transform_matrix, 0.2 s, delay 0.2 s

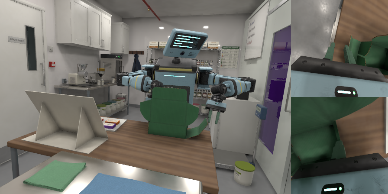R 510 -110 954, 21 -9 -97, -5 -100 8, 0. L 539 268 974, 46 -15 -88, -5 -99 14, 30. Base. Camera 1628 86 1280, -96 -21 -17, -22 97 4
right matrix: 0.976 -0.048 0.214 0.510 -0.030 -0.996 -0.089 -0.110 0.217 0.080 -0.973 0.954; gripper: 0.000
left matrix: 0.888 -0.046 0.457 0.539 0.025 -0.989 -0.148 0.268 0.459 0.143 -0.877 0.974; gripper: 0.030
base: 0.000 0.000 0.000

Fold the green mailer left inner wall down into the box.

right matrix: 0.977 -0.048 0.209 0.511 -0.030 -0.996 -0.090 -0.111 0.213 0.081 -0.974 0.944
left matrix: 0.889 -0.046 0.455 0.539 0.025 -0.988 -0.149 0.264 0.457 0.144 -0.878 0.931
